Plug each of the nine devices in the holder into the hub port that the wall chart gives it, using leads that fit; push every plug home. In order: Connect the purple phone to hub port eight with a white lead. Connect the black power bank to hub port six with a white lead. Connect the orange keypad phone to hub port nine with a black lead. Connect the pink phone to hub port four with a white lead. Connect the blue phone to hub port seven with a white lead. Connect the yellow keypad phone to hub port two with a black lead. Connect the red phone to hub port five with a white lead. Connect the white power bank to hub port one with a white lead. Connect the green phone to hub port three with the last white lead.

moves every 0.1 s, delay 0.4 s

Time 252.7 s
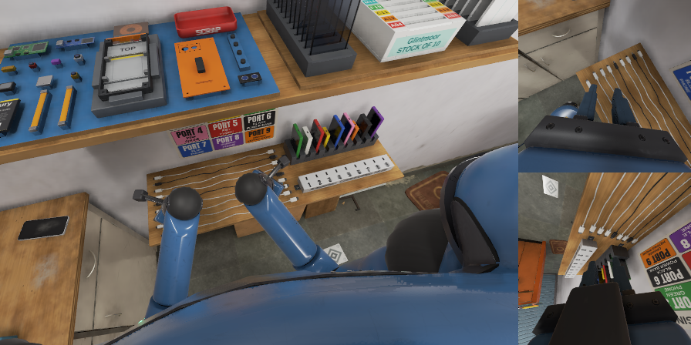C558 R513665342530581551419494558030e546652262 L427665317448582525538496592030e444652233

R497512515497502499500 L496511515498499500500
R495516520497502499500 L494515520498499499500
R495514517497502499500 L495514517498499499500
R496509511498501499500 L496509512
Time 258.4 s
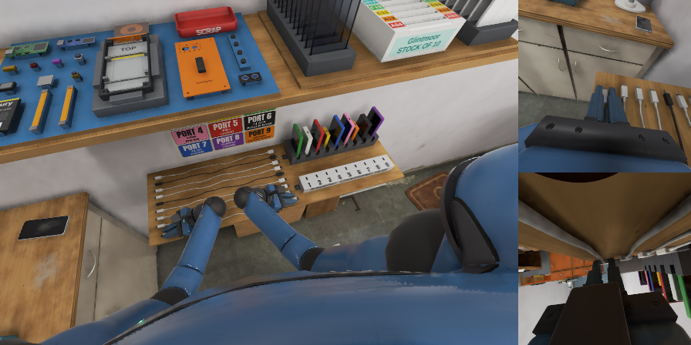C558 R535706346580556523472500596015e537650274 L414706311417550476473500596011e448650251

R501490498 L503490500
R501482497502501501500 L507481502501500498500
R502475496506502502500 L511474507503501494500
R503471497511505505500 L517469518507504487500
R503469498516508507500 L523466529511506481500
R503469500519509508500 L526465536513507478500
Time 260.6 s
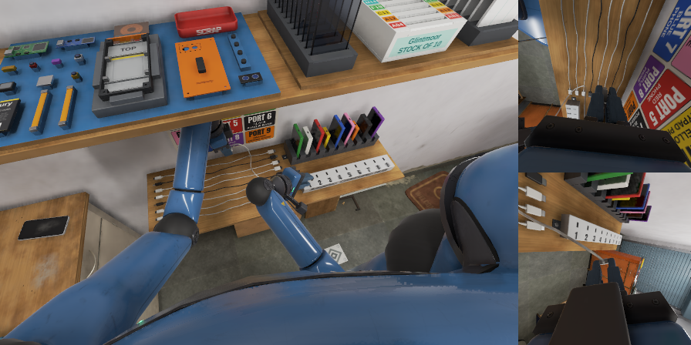C558 R542665345570554547536417542015e551652257 L479660374526596509473499596011e453626295

R501498501504502502500 L512500509502499495500
R500499500 L505501504
hold
L500501499
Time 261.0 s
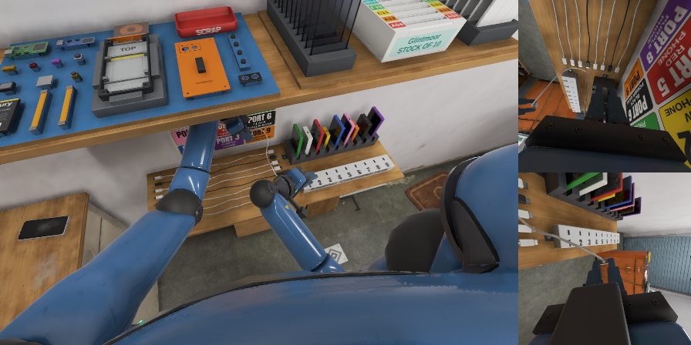C558 R544662345570551550545414525015e552652256 L494657386545588513473500596011e455619301

hold
hold
hold
R501500500
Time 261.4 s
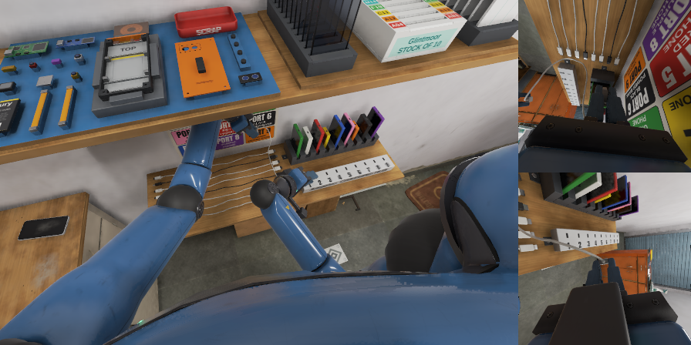C558 R544662345570551551546414522015e553652256 L497657388547587514473499596011e456619301

L500500499
hold
hold
hold
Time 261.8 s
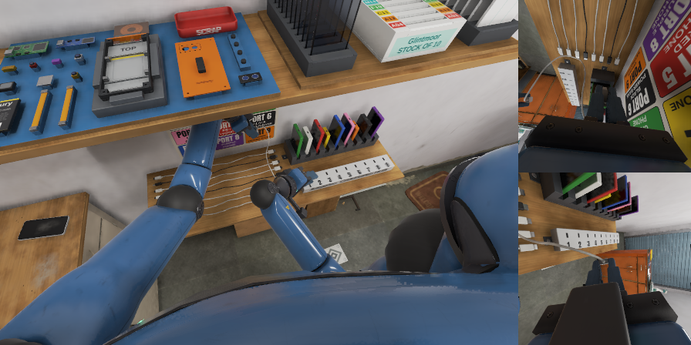C558 R544662346570551551546414522015e552652256 L497657388547587514473499596011e456619301

B500498500
B500494500
L501500500 B500488500
R502500500 B500482500
B499476500
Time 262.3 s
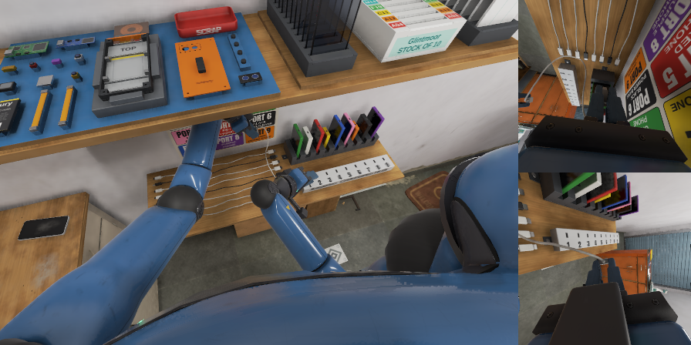C558 R545662346570551551546414522015e553652256 L497657388547587514473499596011e456619301

B499471500
B500466500
B500461500
B499456500
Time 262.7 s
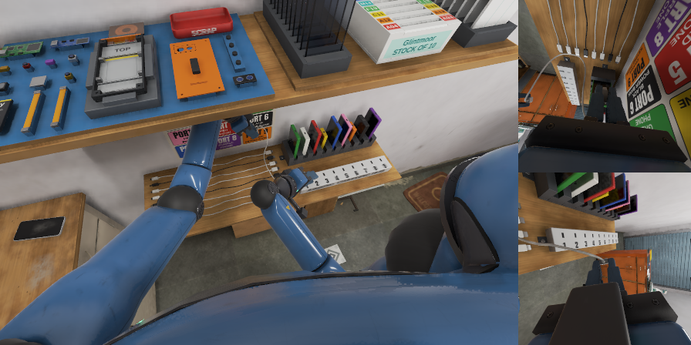C558 R545662346570550551546414522015e555652256 L497657388548587514473499596011e458619302

B499453500
B500450500
B500447500
B499445501
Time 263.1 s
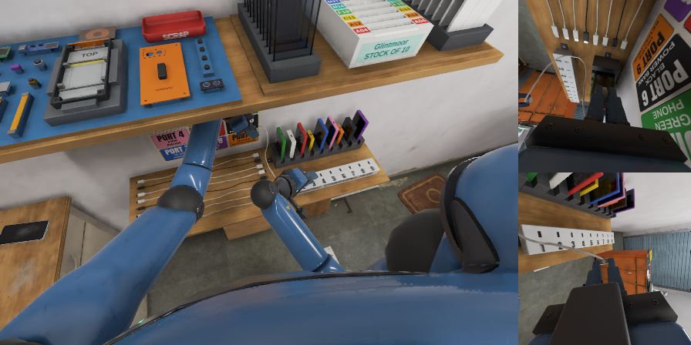C558 R545662345570550551546414522015e556652256 L497657388547587514473499596011e459619302

B499444501
B500443500
B500443500
B499444500
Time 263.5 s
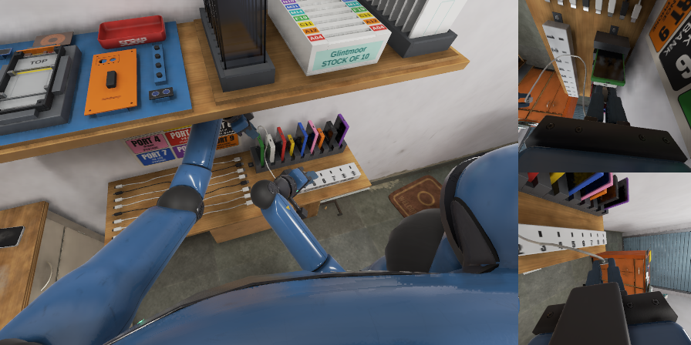C558 R545662345570551551546414522015e556652256 L497657388547587514473499596011e459619302

B499445500
B499447500
B500449501
B500453501
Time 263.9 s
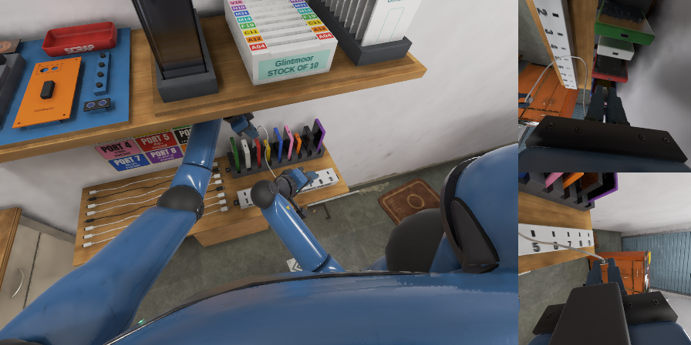C558 R545662345570551551546414522015e556652256 L497657388547587514473499596011e459619302

B500457500
B499461500
B499466500
B500471500
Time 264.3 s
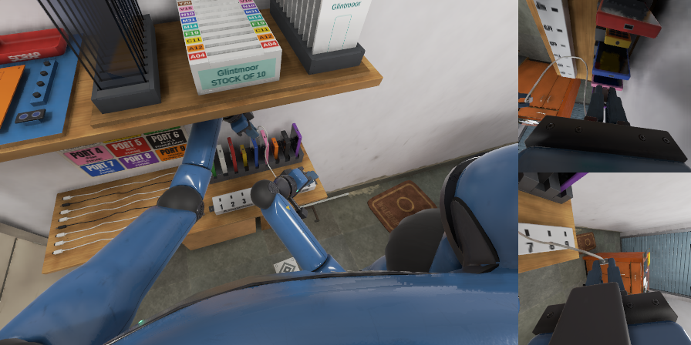C558 R544662345570551551546414522015e554652256 L496657388547587514473499596011e458619302

B500476500
B500482500
B500488500
B500494500
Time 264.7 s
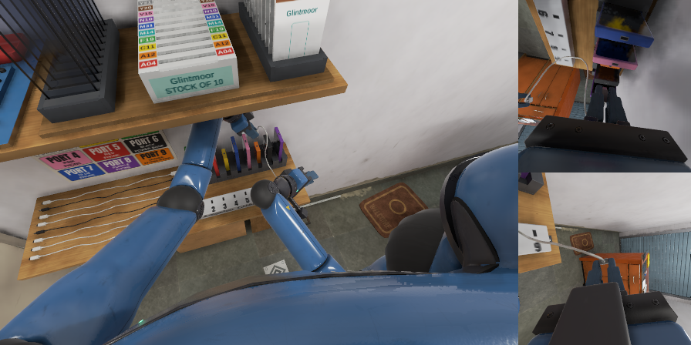C558 R544662345570551551546414522015e553652256 L496658388547587514473499596011e457619301

hold
hold
L502498501
L508498504
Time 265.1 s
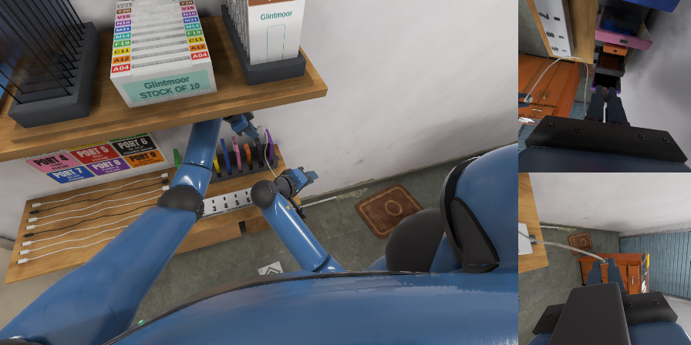C558 R544662345570551551546414522015e552652255 L496658388547587514473499596011e455619301

L517497507
L522497510
L521501511
L517507508
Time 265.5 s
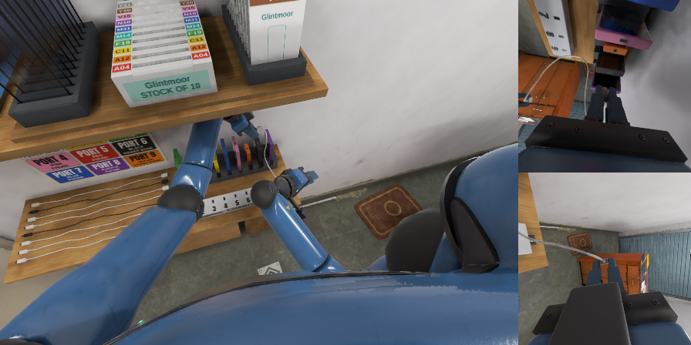C558 R545662346570550551546414522015e553652256 L498657388548587514473499596011e457617303

L509509504
L502508501
L499504500
hold
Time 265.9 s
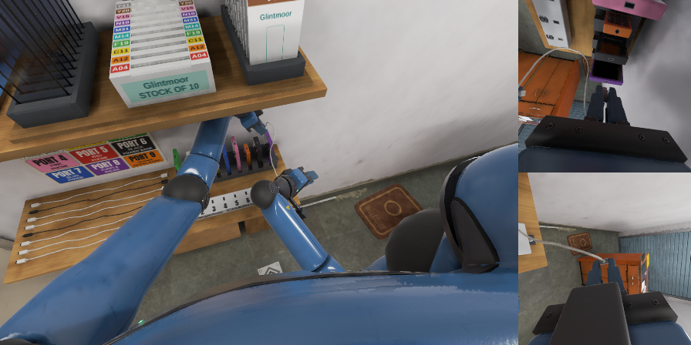C558 R544662345570551551546414522015e552652255 L506658392547587514473499596011e461610306

hold
hold
hold
hold
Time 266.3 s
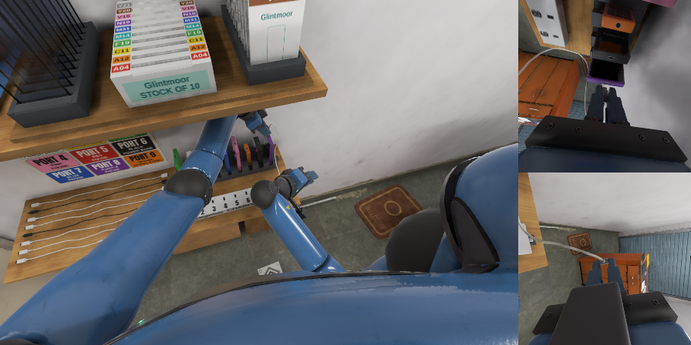C558 R545662345570551551546414522015e553652255 L508661393547587514473499596011e462610307

L500499500
hold
L500499500
hold
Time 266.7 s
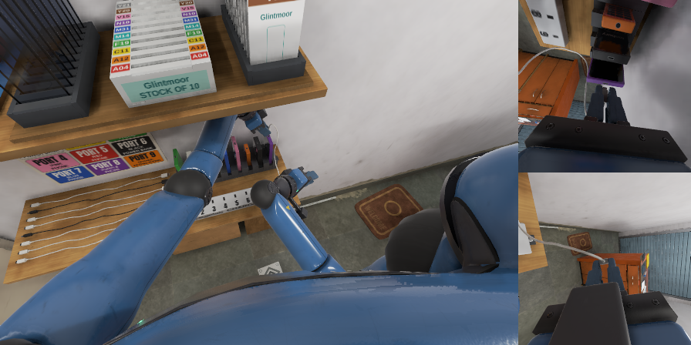C558 R545662345570551551546414522015e553652255 L508660393547587514473499596011e462610307

hold
L500502500
L500504500499501501500
L500505500
L500506500
L500506500
L500505500
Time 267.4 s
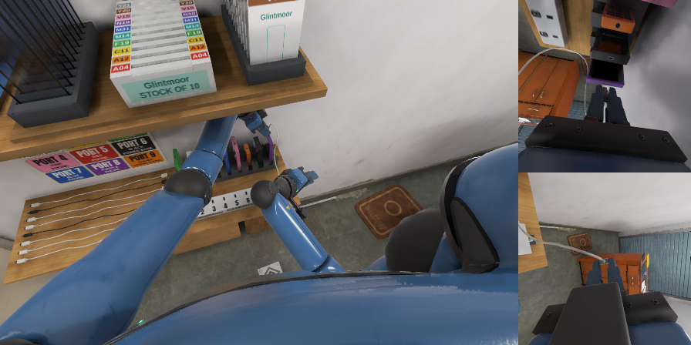C558 R545662345570551551546414522015e553652256 L508661393547587513473500596011e462609307

L500507500
L500509499
L499511499
L499512500
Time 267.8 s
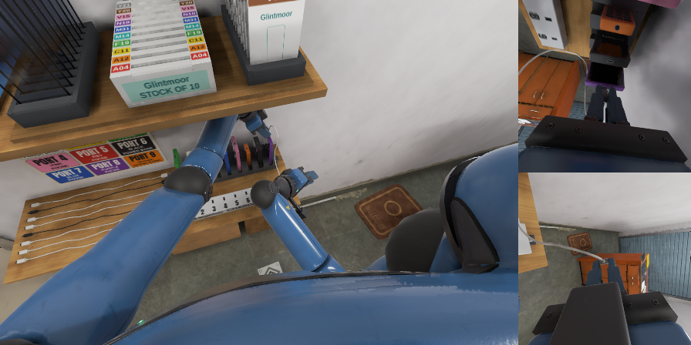C558 R545662345570551551546414522015e553652256 L508663394547587513474500596011e462608308

hold
L500509500
hold
hold
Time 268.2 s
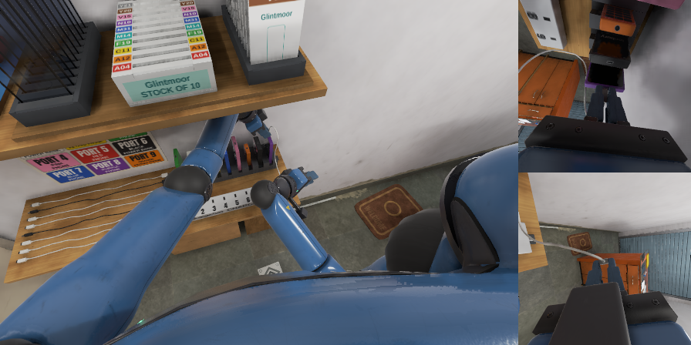C558 R545662346570550551546414522015e553652256 L508665394548587514474499596011e462608309

hold
L499505500
L499502500499500502511
L499500500
L500499500
hold
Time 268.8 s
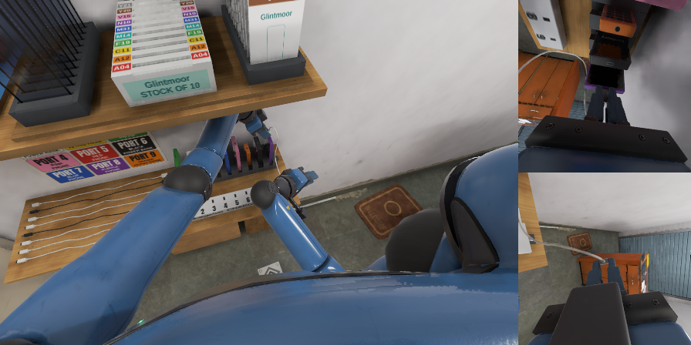C558 R545662346570550551546414522015e553652256 L508665394548587514474499596011e462608309

L500498499
hold
hold
L498495500
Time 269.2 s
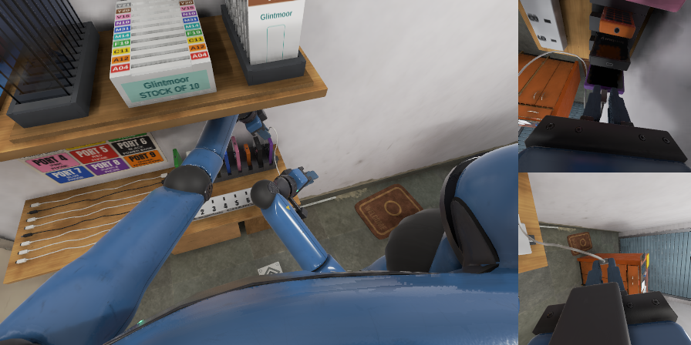C558 R545662345570551551546414522015e553652255 L508665393547588513474500596022e462608308

L496490499
L491484497
R501500500 L485479494
R504500502502503502500 L475481486500501504500
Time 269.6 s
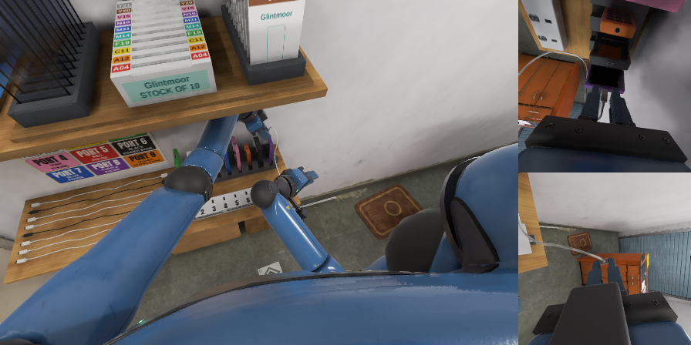C558 R545662345570551551546414522015e553652256 L508664393546588513474500596022e462608308

R508499506505508505500 L465488476500503509500
R514499511508512508500 L459495466500506516500
R518500514509515510500 L457499459500508521500
R520500515510517510500 L458502458505507521500
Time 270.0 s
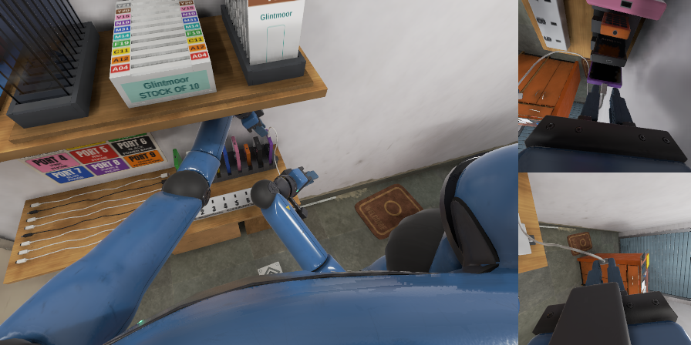C558 R545662346570551551547414522015e552652255 L502656391546588513474499596022e459614304

R521500516511518510500 L459503459512507521500
R522500517512518512500 L458504459514508522500
R522500517512519512500 L456505459512508524500
R523500518513521513500 L453507460508507525500
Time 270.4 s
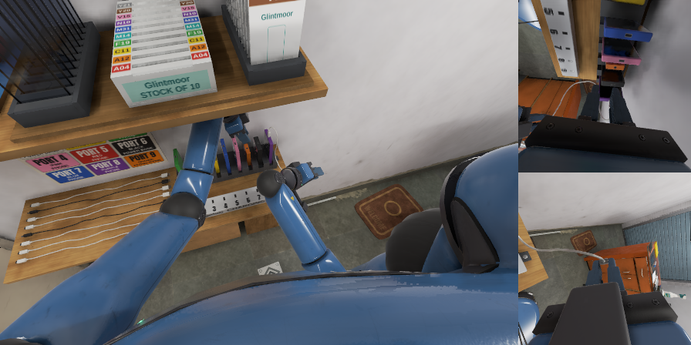C558 R552662351572554543560420500015e548652261 L484654376523596513483491598022e456628293

R524500520513521514500 L452509461503507526500
R524501521513521514500 L452511462498506526500
R525501522514523514500 L451512462495505525500
R526500522515524514500 L450513462491503522500
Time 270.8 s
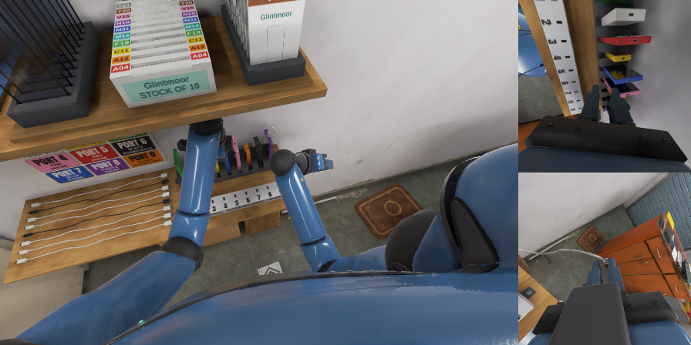C558 R562662359573561531568434467015e545651271 L464656358493595531501469595022e453643271

R526500522515523514500 L450514463489501520500
R524500522514522514500 L452514465489500518500
R523500521514522514500 L454513467490500516500
R520500518512519512500 L461512472493501514500
